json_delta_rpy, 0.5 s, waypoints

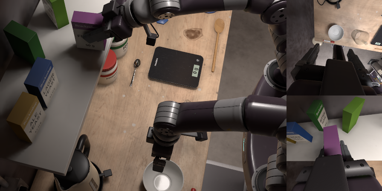R 640 -3 625, 78 9 -62, 12 -99 0, 39. L 396 190 409, 0 0 -100, 0 -100 0, 94. Camera 397 540 1397, 8 -45 -89, -97 -24 3

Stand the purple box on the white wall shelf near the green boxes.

{"right": {"position": {"x": 7.0, "y": 0.3, "z": -15.5}, "rotation": {"roll": 0.0, "pitch": -0.1, "yaw": 0.0}, "grip": 0.37}, "left": {"position": {"x": -0.9, "y": -0.1, "z": 0.3}}}
